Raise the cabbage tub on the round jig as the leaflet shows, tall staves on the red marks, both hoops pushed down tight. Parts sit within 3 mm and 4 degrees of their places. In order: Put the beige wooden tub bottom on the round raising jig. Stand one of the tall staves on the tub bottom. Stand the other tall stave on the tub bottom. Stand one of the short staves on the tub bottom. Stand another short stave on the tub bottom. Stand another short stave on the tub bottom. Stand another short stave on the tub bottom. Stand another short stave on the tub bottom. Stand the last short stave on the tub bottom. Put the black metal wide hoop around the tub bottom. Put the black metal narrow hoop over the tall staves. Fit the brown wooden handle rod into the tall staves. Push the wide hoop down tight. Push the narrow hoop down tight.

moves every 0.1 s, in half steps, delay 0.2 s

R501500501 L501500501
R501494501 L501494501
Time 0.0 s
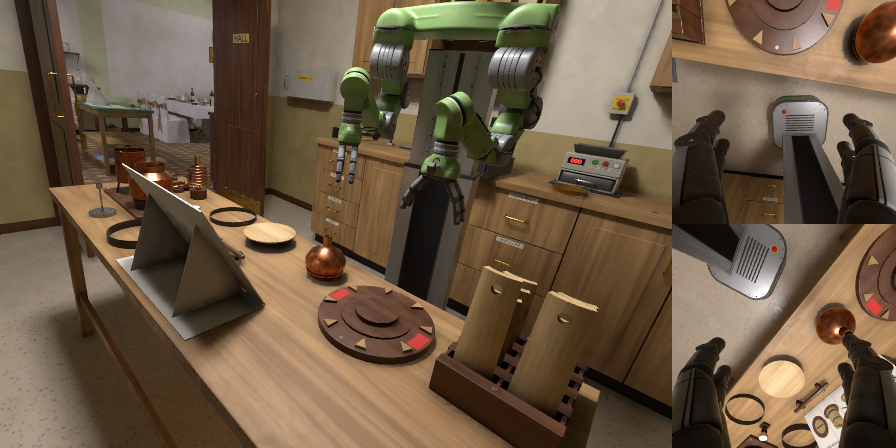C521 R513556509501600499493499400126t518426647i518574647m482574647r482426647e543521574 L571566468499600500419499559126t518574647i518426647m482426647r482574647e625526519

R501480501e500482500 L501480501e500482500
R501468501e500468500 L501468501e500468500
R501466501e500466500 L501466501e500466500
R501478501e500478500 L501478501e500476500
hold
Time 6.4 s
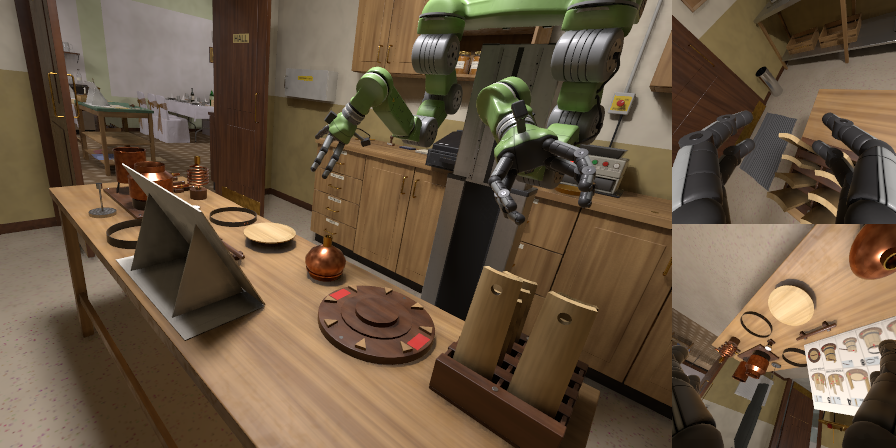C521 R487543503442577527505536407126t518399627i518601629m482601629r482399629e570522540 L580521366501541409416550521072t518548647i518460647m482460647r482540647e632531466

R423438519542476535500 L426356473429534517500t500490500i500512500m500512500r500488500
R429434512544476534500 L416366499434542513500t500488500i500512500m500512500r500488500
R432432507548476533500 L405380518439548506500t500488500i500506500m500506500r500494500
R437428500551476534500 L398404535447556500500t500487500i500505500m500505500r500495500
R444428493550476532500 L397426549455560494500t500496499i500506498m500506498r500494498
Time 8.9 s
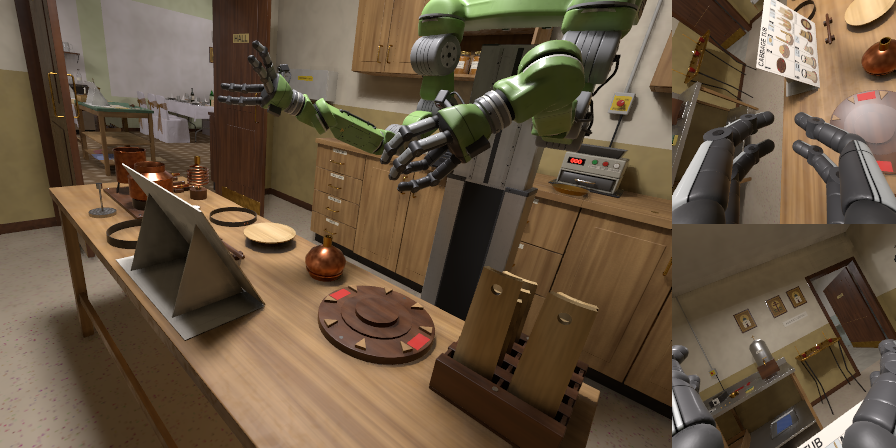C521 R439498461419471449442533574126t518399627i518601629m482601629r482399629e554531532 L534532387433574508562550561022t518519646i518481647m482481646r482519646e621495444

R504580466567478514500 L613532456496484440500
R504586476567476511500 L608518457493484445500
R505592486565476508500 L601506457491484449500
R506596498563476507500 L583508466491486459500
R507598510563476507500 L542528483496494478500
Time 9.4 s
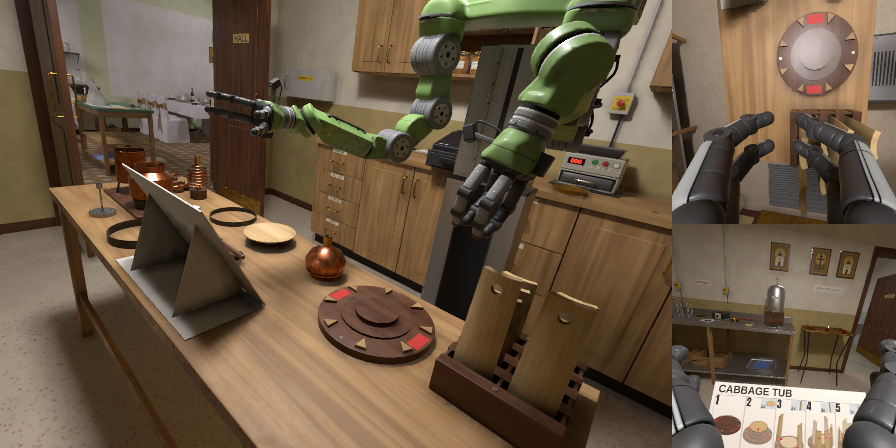C521 R439521450435502424426478563126t518399627i518601629m482601629r482399629e548533531 L565543375481598499570514570022t518519646i518481647m482481646r482519646e620489439

R509600521562476505500 L513546497
R509596531560476502500 L501540502499500498500
R512592541558474500500 L500526503
R512588551556474500500 L500514503
R514586560553476497500 L502506503
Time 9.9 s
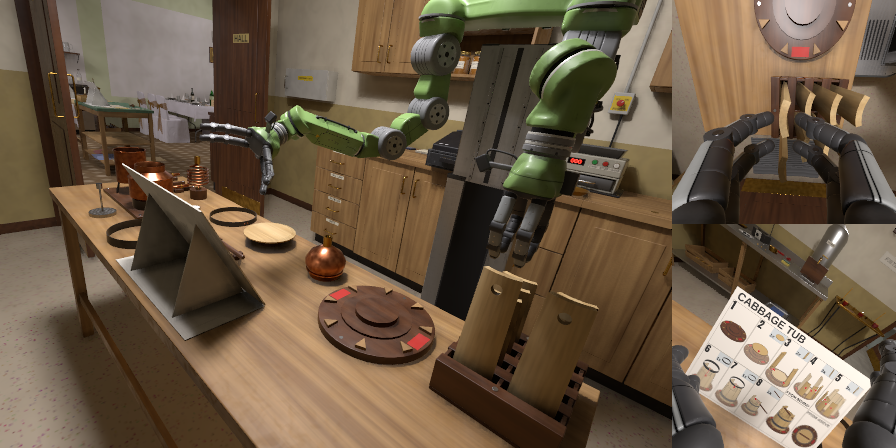C521 R442550455451544424418447522126t518399627i518601629m482601629r482399629e543531532 L574552371496600496568506573022t518519646i518481647m482481646r482519646e620492438

R516578566552476495500
R517570571551474494500
R519564577549476492500
R518554579547476492500
R519546581544476489500
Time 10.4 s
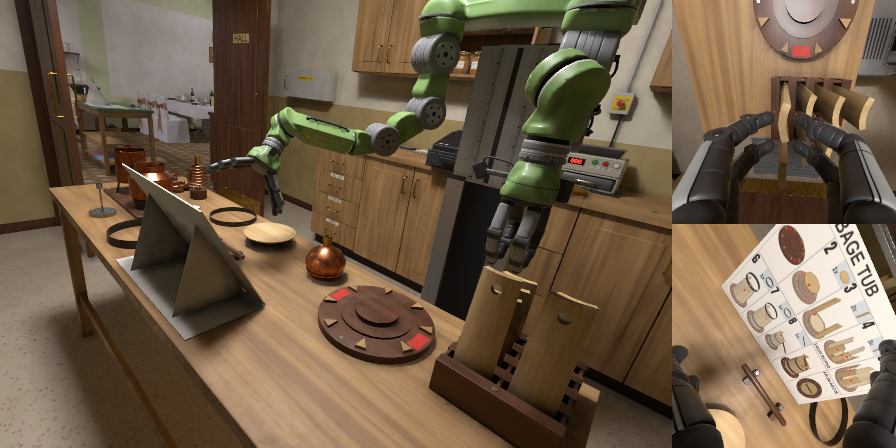C521 R446573473469578445417450475126t518399627i518601629m482601629r482399629e538529532 L574553372496600496568506573022t518519646i518481647m482481646r482519646e620493439

R519540584541478488500 L503500500
R518532582539480488500
R518526579539480488500
R518518579536480488500 L501498502
R519512577532482486500
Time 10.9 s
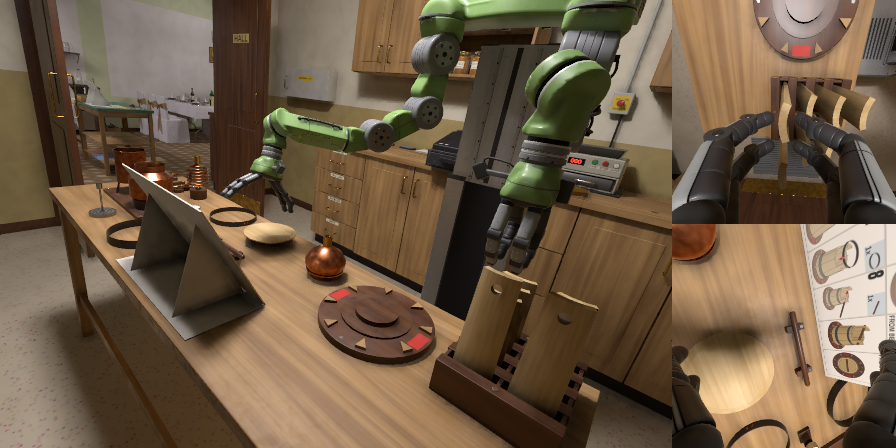C521 R451586497487596475423474442126t518399627i518601629m482601629r482399629e534526533 L574553372496600496568506573022t518519646i518481647m482481646r482519646e620493439

R518508569530484487500
R514518557524486489500
R508546529
R503564508
R502560499501500502500
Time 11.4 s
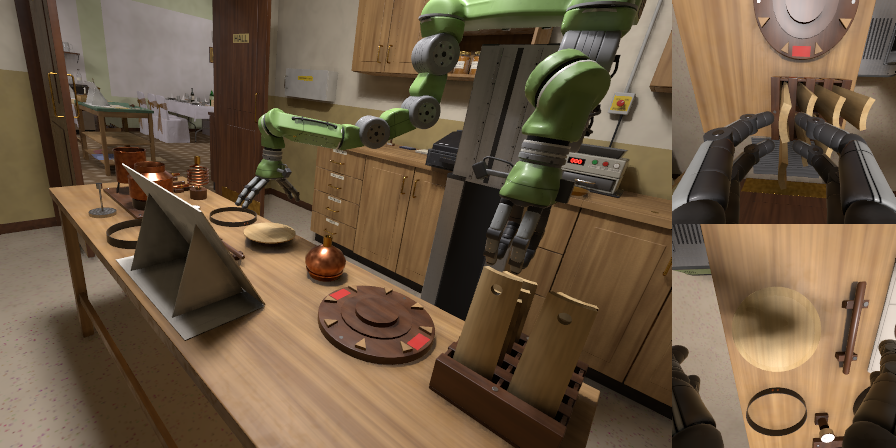C521 R455591516500600499432500427126t518399627i518601629m482601629r482399629e530526534 L574553372496600496568506573022t518519646i518481647m482481646r482519646e620493439

R500548497
R503530498
R503514498
R503504500
hold
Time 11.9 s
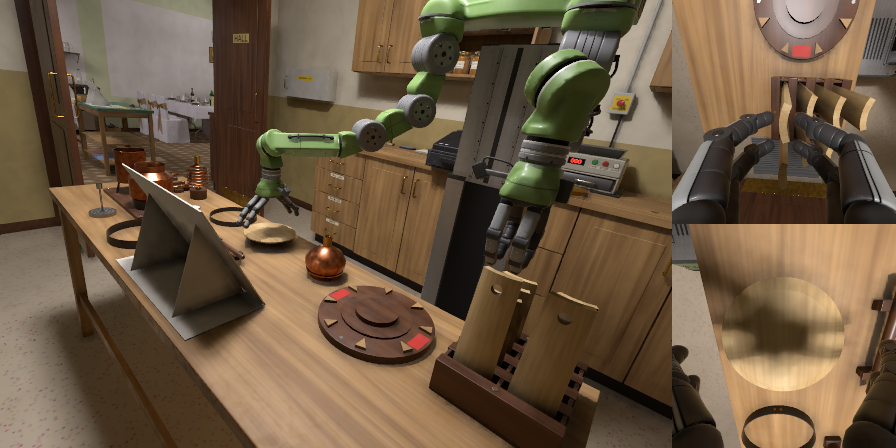C521 R455605516500600500432500426126t518399627i518601629m482601629r482399629e529528533 L574553372496600496568506573022t518519646i518481647m482481646r482519646e620493439

hold
hold
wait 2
R504498499 L504498502
hold
hold
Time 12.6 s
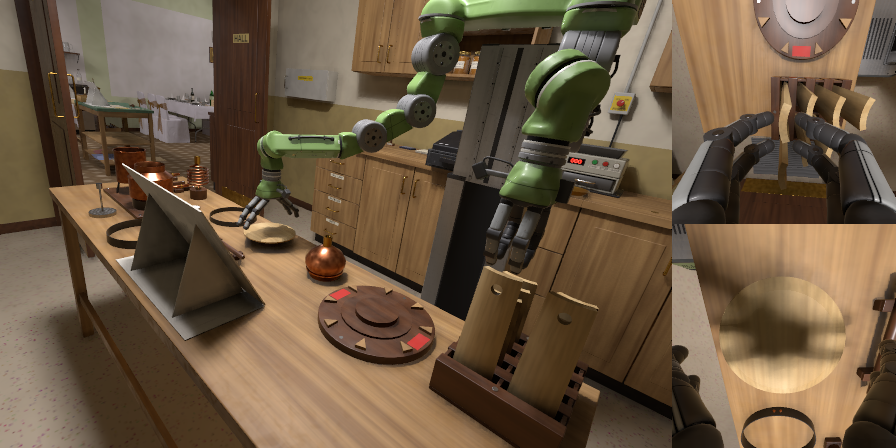C521 R455605516500600500432500427126t518399627i518601629m482601629r482399629e530528533 L574553372496600496568506573022t518519646i518481647m482481646r482519646e620493439

R501498502
hold
R503504500
R506520501
R506532501
R503534500
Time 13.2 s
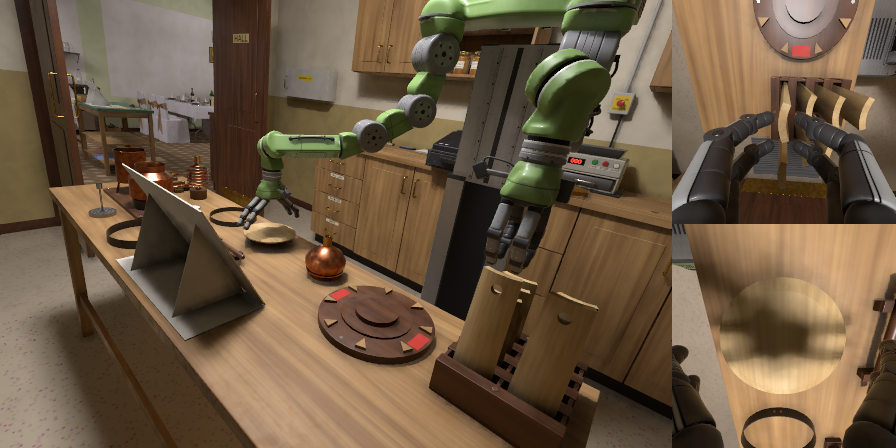C521 R456606515500600500432500427126t518399627i518601629m482601629r482399629e530529533 L574553372496600496568506573022t518519646i518481647m482481646r482519646e620493439

R503532500
R503528500
R501520502
R503508500
R503500500
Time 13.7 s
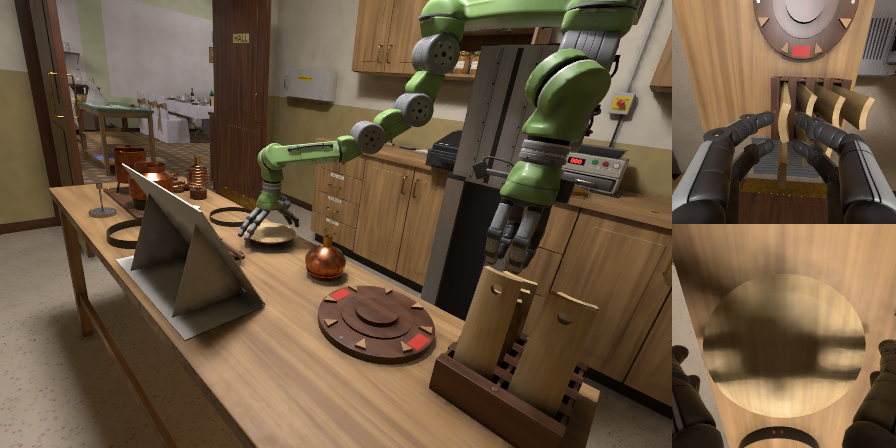C521 R456615515500600500432500427126t518399627i518601629m482601629r482399629e528529533 L574553372496600496568506573022t518519646i518481647m482481646r482519646e620493439

hold
hold
Rt500505504i500495503m500495503r500505503
Ri500494504m500494504r500506504
Rt500505504i500494504m500494504r500506504
Rt500505505i500494503m500494503r500506503
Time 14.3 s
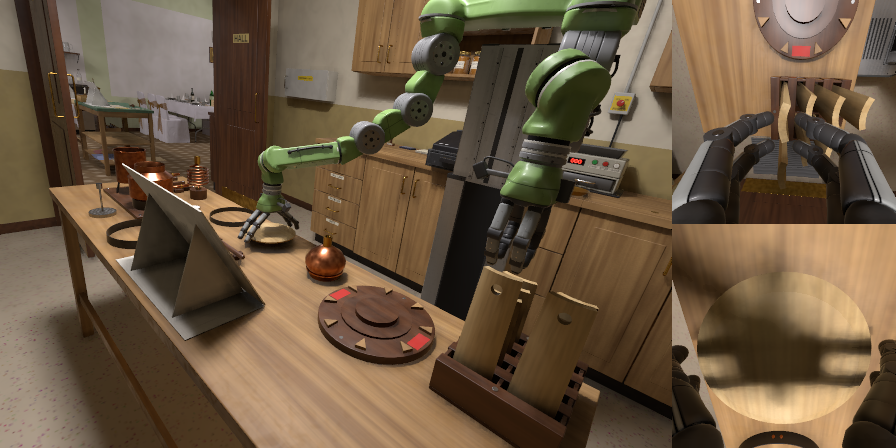C521 R456616515500600500432500427126t518401629i518599631m482599631r482401631e528530533 L574553372496600496568506573022t518519646i518481647m482481646r482519646e620493439

Rt500505505i500495503m500495503r500505503
Rt500505505i500496503m500496503r500504503
Rt500507505i500495504m500495504r500505504
Rt500507505i500499500m500501499r500499499
Rt500505502i500498501m500498501r500502501
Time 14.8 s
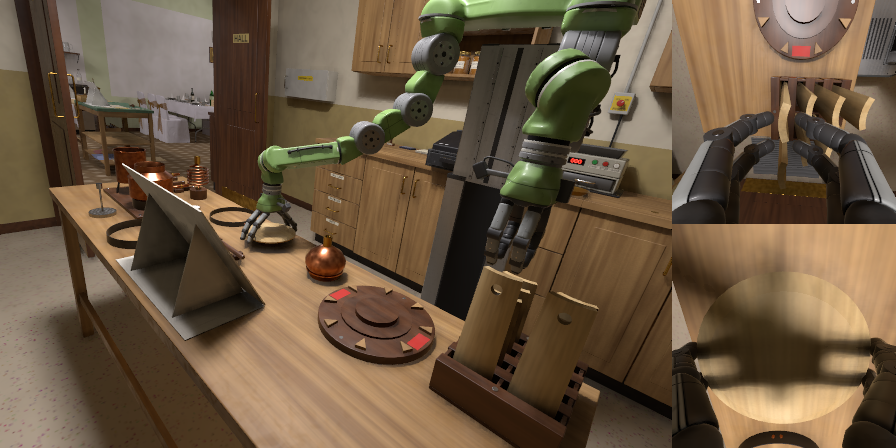C521 R456616515500600500432500427126t518409636i518592635m482592635r482408635e528530533 L574553372496600496568506573022t518519646i518481647m482481646r482519646e620493439

Rt500508503i500492504m500492504r500508504
Rt500511505i500484508m500483508r500514507
Ri500484508m500483508r500514507
Rm500485508
Rm500486507
R503492500
R503470500
R500442500
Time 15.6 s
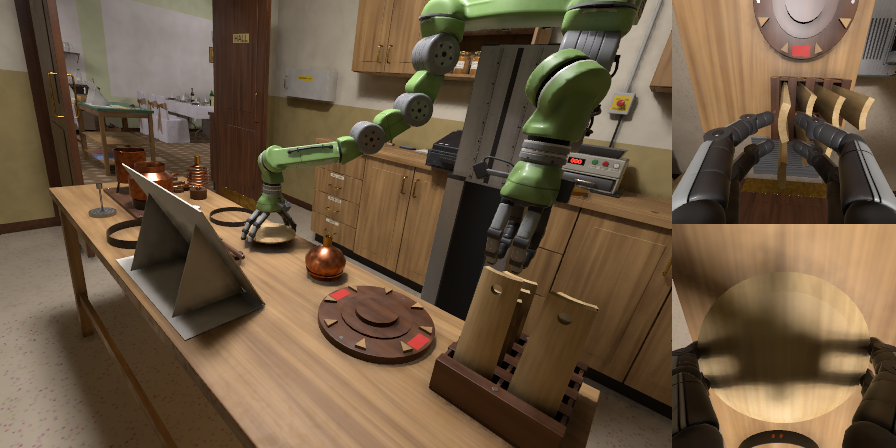C521 R456616515500600500432500427126t519412637i518590636m482590636r482410636e528530533 L574553372496600496568506573022t518519646i518481647m482481646r482519646e620493439

R501418502
R503406500 L506498501
R505404496
R515412483
R539430455
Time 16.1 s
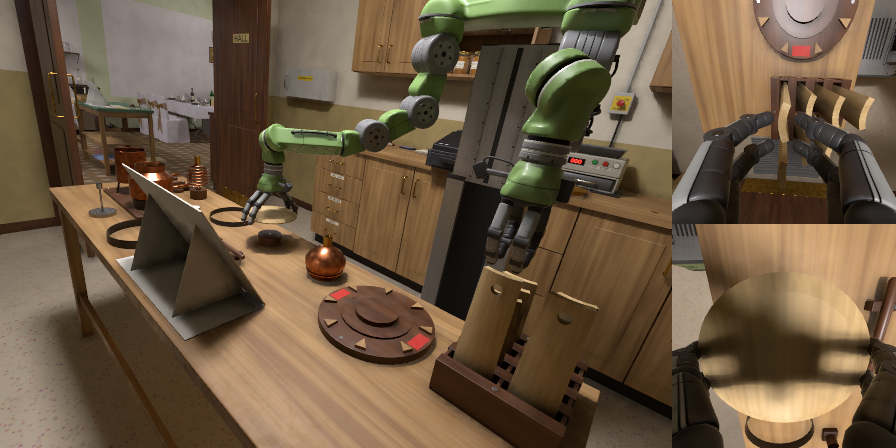C521 R457595515499600500432499427126t519412637i518590636m482590636r482411636e532526534 L574553372496600496568506573022t518519646i518481647m482481646r482519646e620493439

R559452429
R571474412
R578488405
R581494405
R581494405e529502475
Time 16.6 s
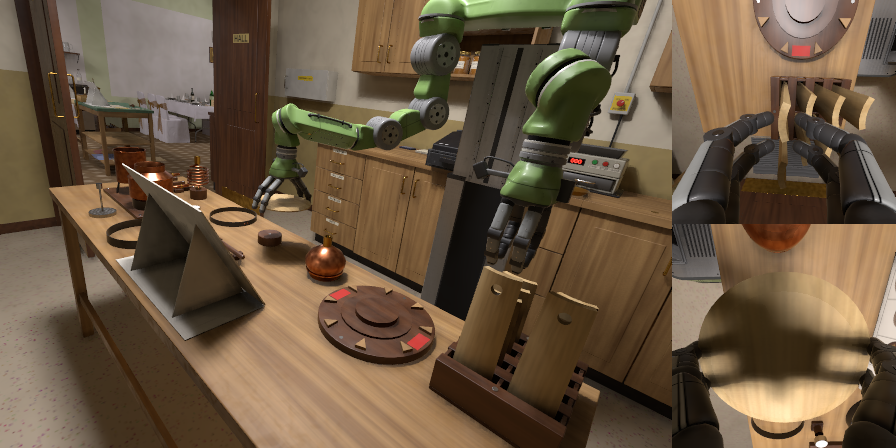C521 R472584496499600500432499427126t519412637i518590636m482590636r482411636e542525529 L574553372496600496568506573022t518519646i518481647m482481646r482519646e620493439

R579494403e525502473
R580494403
R581494405
R581494405
R579492403
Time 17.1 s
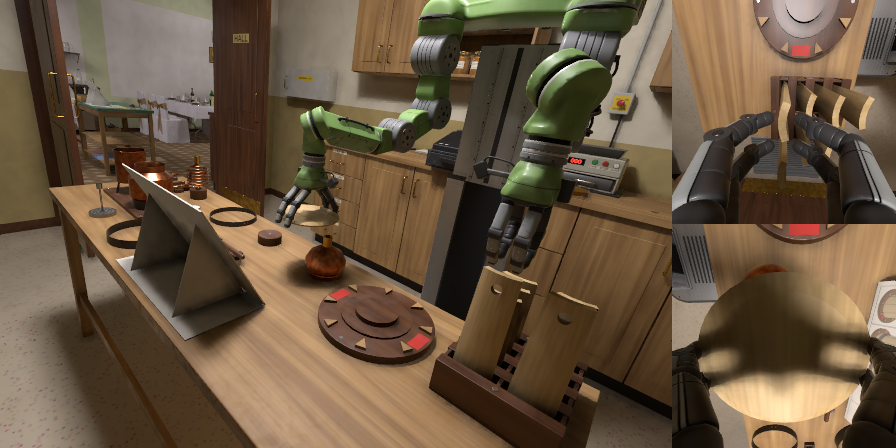C521 R494583470499600501432500427126t519412637i518590636m482590636r482411636e550524523 L574553372496600496568506573022t518519646i518481647m482481646r482519646e620493439

R579492403499500498500
R581494405
R579494406
R579492406
R579492406
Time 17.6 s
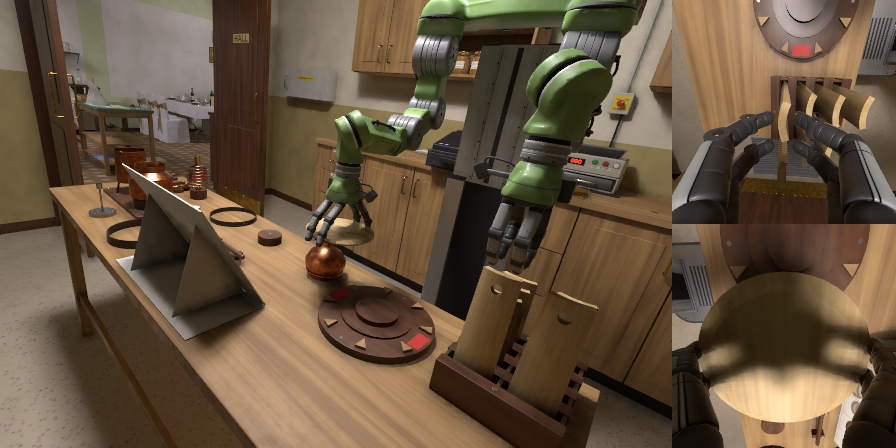C521 R515582444499600501432500427126t519412637i518590636m482590636r482411636e554520510 L574553371496600496568506573022t518519646i518481647m482481646r482519646e620493439

R579494406
R571506415
R552532437
R533554462
R516564485
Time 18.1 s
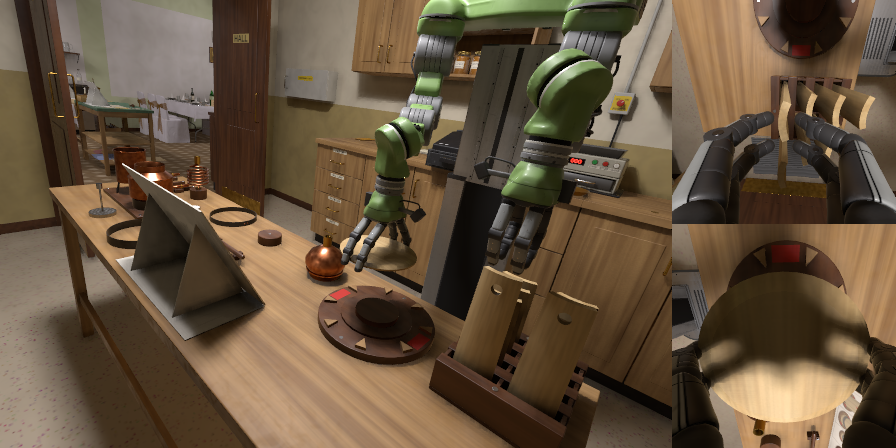C521 R534584420500600501432501427126t519412637i518590636m482590636r482411636e557515493 L574553371496600496568506573022t518519646i518481647m482481646r482519646e620493439

R504564499
R498564504
R498560504t499509504i500485507m500485507
R500548503
R500532503e496514495 Le498498497
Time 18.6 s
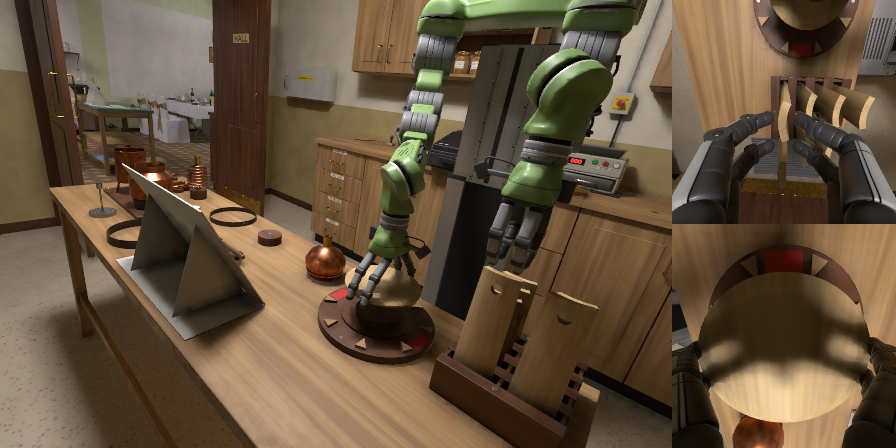C521 R537602418500600501432501427126t519412637i518590636m482590636r482410636e557518489 L574553371496600496568506573022t518519646i518481647m482481646r482519646e620493439

R500514503
R498502504
hold
hold
hold
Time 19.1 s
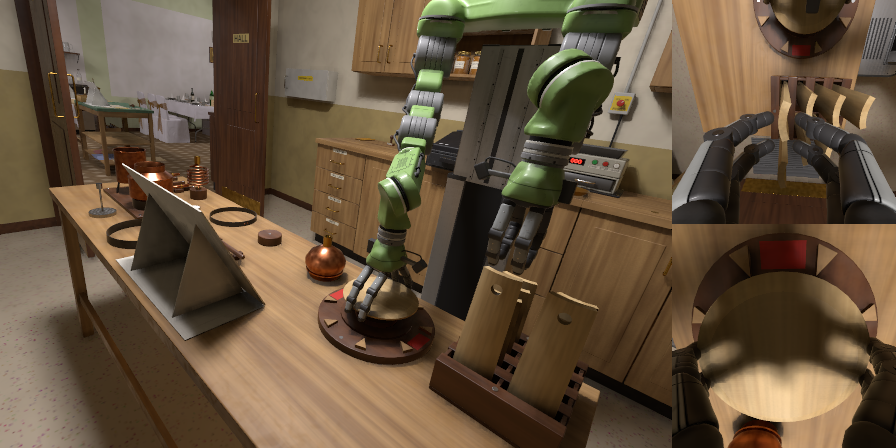C521 R536607418500600500432500427126t518412637i518589636m482589636r482410636e557520489 L574553371496600496568506573022t518519646i518481647m482481646r482519646e620493439

hold
R500498503
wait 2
R498506504
R496516505498500501500
R498520507t500509505i500486507m500486507r500514507
R501520504
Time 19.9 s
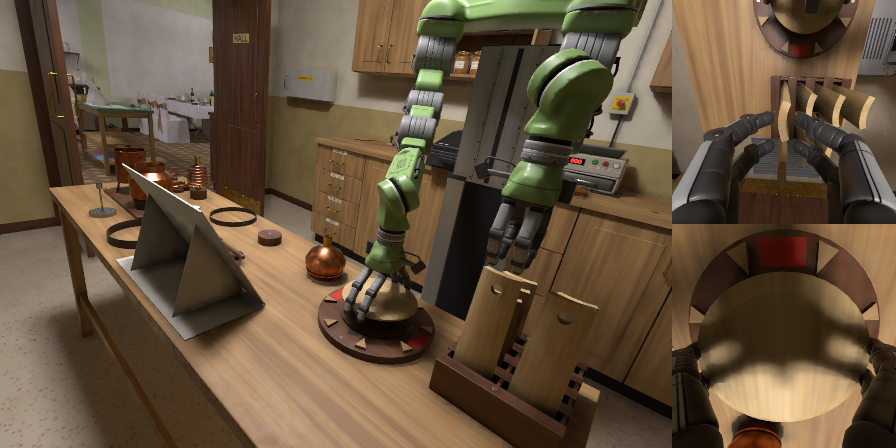C521 R536609418500600500432500427126t518412637i518589636m482589636r482410636e557520488 L574553371496600496568506573022t518519646i518481647m482481646r482519646e620493439

R500516503
R500512503
R501508502
R501504502
R501504504
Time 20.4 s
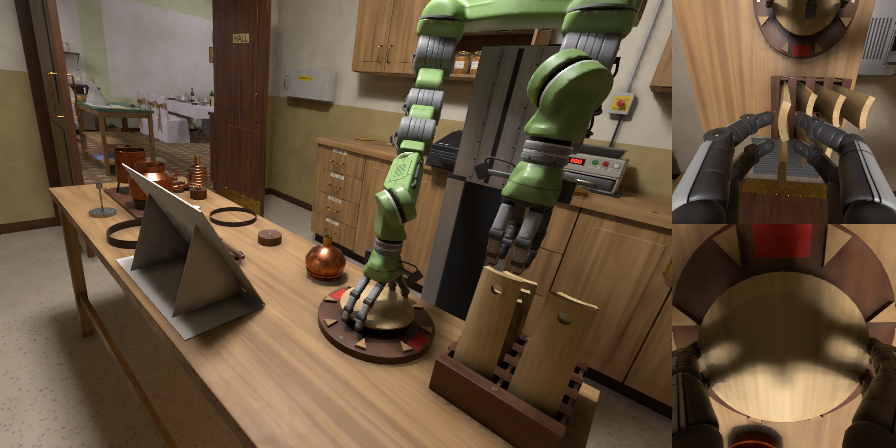C521 R536614418499600500432499427126t518411637i518589636m482589636r482410636e556521487 L574553371496600496568506573022t518519646i518481647m482481646r482519646e620493439

hold
hold
hold
R502498503
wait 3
R501500502t500504503i500493504m500493504r500507504
Rt500499500i500500501m500500501r500500501
Rt500499499i500501499m500501499r500499499
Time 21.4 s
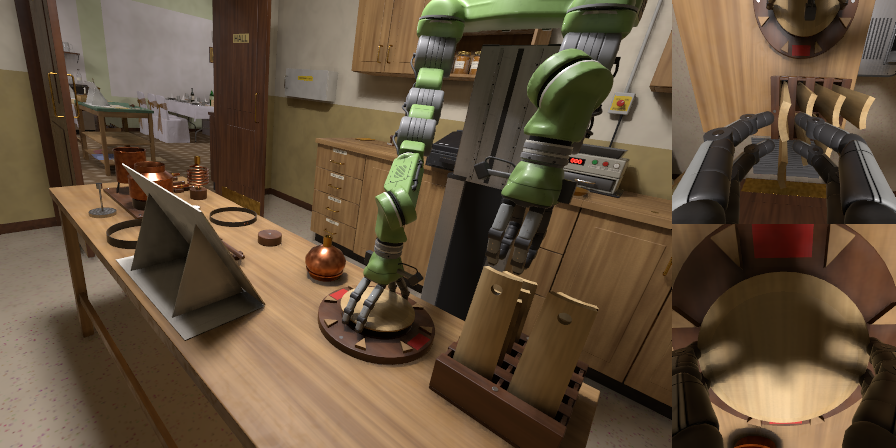C521 R536615418500600500432500427126t518411637i518589636m482589636r482410636e556521486 L574553371496600496568506573022t518519646i518481647m482481646r482519646e620493439

Rt500499499i500501499m500501499r500499499
Rt500499498i500502499m500502499r500499499
Rt500498498i500503499m500503499r500497499
Rt500491492i500510494m500510494r500490494
hold
hold
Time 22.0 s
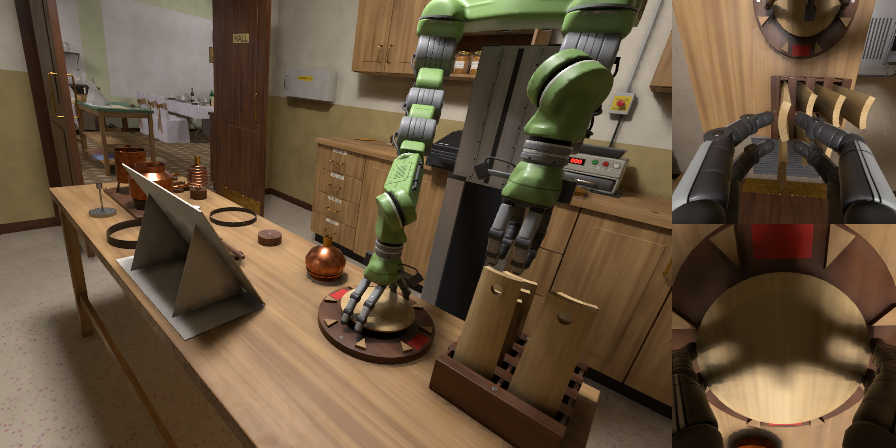C521 R536615418499600500432499427126t518406633i518596633m482596633r482404633e556521486 L574553371496600496568506573022t518519646i518481647m482481646r482519646e620493439

Rt500497498
Ri500501499
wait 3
R501496504
hold
R500496503
R500494503
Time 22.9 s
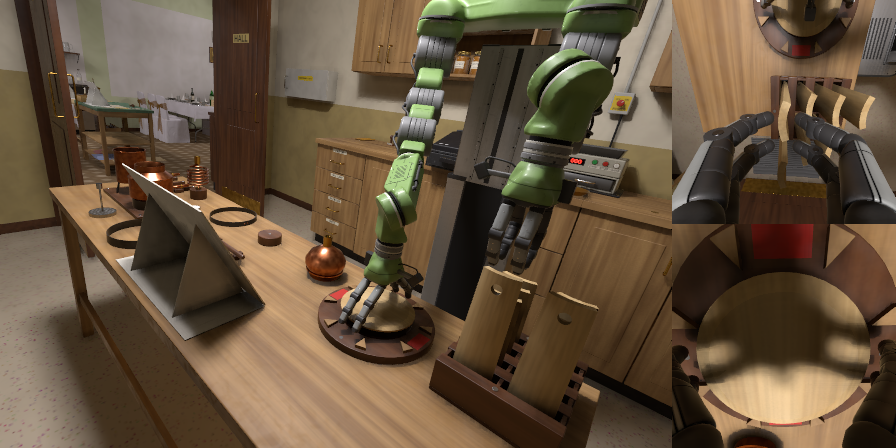C521 R536615418499600500432499427126t518399627i518601629m482602629r482398629e556521487 L574553371496600496568506573022t518519646i518481647m482481646r482519646e620493439

R500480503
R501458504
R501446504
R501448504
R500462503
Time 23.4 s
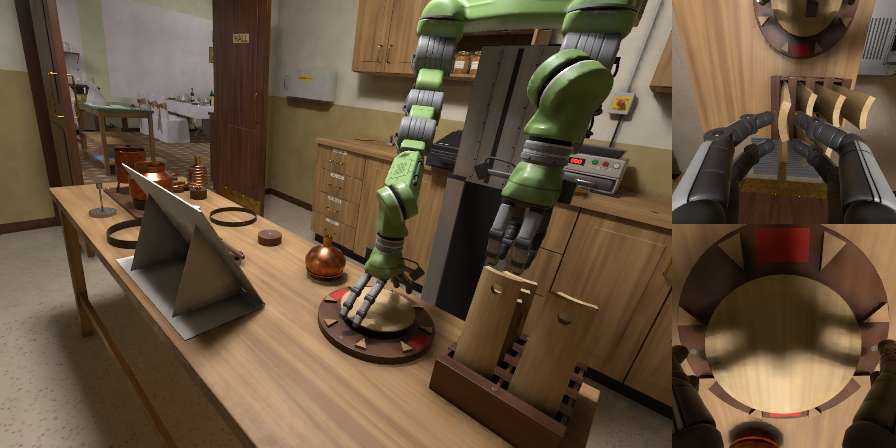C521 R536609418499600499432499427126t518399627i518601629m482602629r482398629e557521490 L574553371496600496568506573022t518519646i518481647m482481646r482519646e620493439

hold
R501496502
hold
R500498503
R500484503t500506505i500493504m500493504r500506504 L501500504
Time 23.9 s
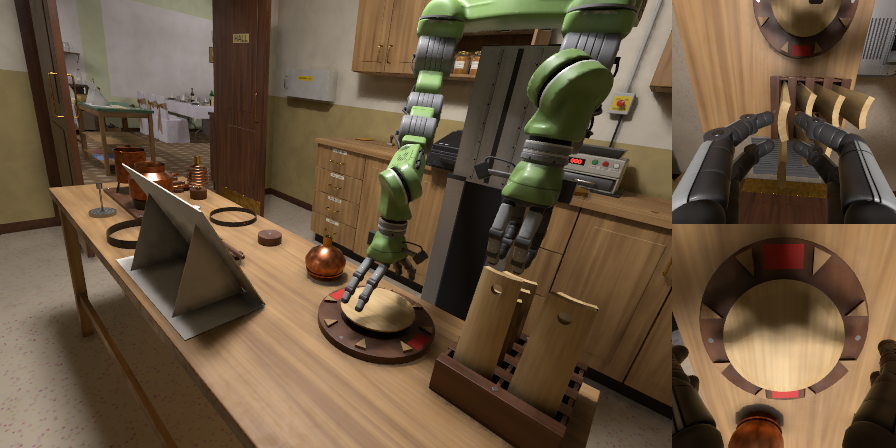C521 R536602418499600500432499427126t518399627i518601629m482602629r482398629e557520491 L574553371496600496568506573022t518519646i518481647m482481646r482519646e620493439

R500460503t500511509i500488508m500487508r500512508 L499504506
R491436512497500500500t500511509i500487508m500487508r500513508e499498521 L498506504e496516498
R478416527493500498500t500511509i500488508m500488508r500512508e496502541 L500508503e496518495
R457414549485498494500t500512509i500490507m500488508r500510507 L501510504e498520497
R433428570477496493500t500512508i500488508m500488508r500512508 L499508506e496518498
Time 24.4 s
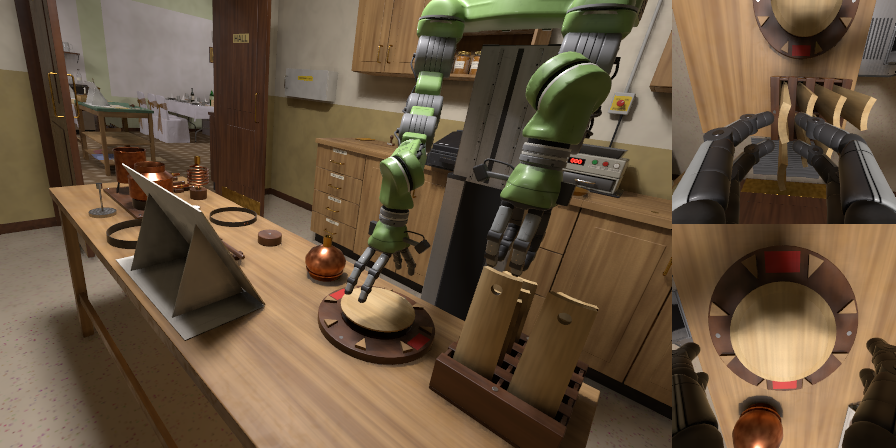C521 R535592419500600497432498427126t518409636i518589637m482590637r482409636e558520496 L574555371496600496568506573022t518519646i518481647m482481646r482519646e620495439

R421444584474496492500t500512507i500488507m500488507r500513508e484524588 L498508504e496514498
R415448586471494492500t500511503i500486504m500488504r500514505 L498508504e496512498
R415448586471494492500t500509502i500486502m500488502r500514503 L500510503e496512498
R415446586472496494500t500506500i500489500m500489500r500511500 L498508501e496512498
R416448585472496494500i500489500m500488500r500512500 L500510500e496514498
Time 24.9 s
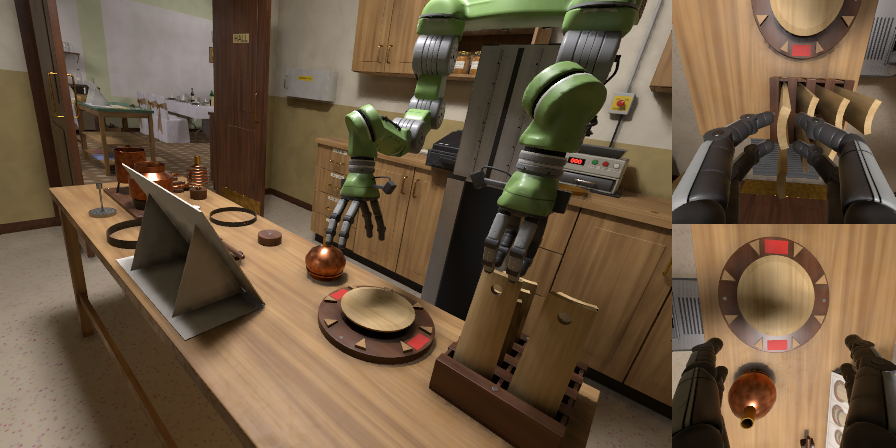C521 R516574438507596474435484426126t518428647i518571647m482572646r482428646e555524520 L574557372496600496568506573022t518519646i518481647m482481646r482519646e620499438

R416448585471496492500t500503500i500488500m500488500r500511500 L501510502e496516498
R418450584472496494500t500506500i500488500m500488500r500512500 L500508503e497512500
R424454579474496495500t500510500i500495500m500495500r500505500 L500508503e497506500
R438460563478496497500t500511500i500496500m500495500r500505500 L500508503499502498500e496504498
R455472547485498497500t500510500r500504500 L501508502e497506500
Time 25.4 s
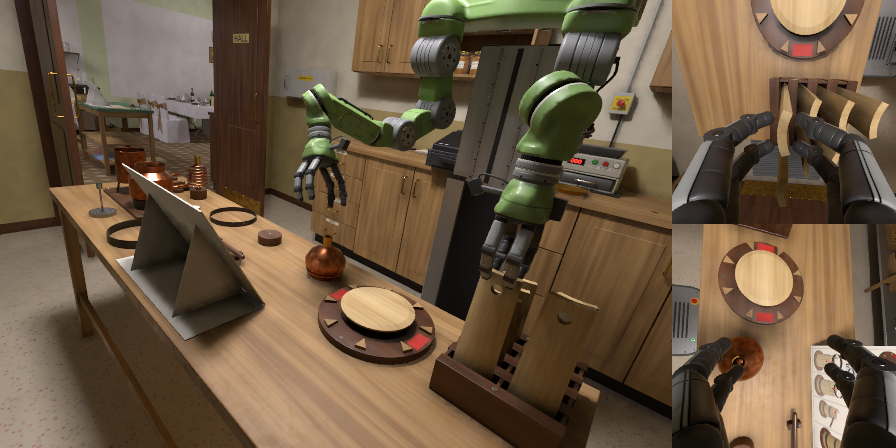C521 R493559460514585449436468430101t518436647i518553647m482554647r482446647e548523531 L573560372496600496568506573022t518519646i518481647m482481646r482519646e619502438

R475484527490498497500t500503500r500502500 L501506502
R491492512t500508501i500482500m500483500r500517500
Rt500500499i500499500m500499500r500501500
R503498500t500502500i500498500m500498500r500503500
Rt500501500i500508500m500507500r500493500
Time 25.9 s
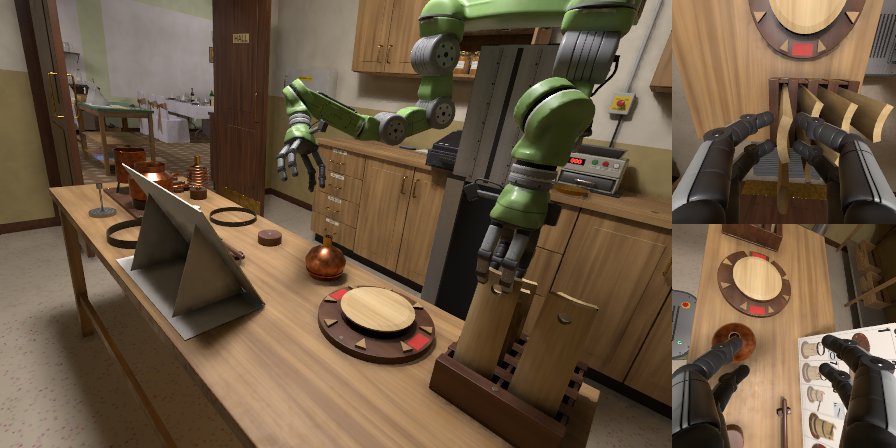C521 R484554468517578440437462433079t518449647i518544647m482544647r482456647e544521533 L573562372497600496569506573022t518519646i518481647m482481646r482519646e619503438

Rt500502500
hold
R503500500m500502500
hold
hold
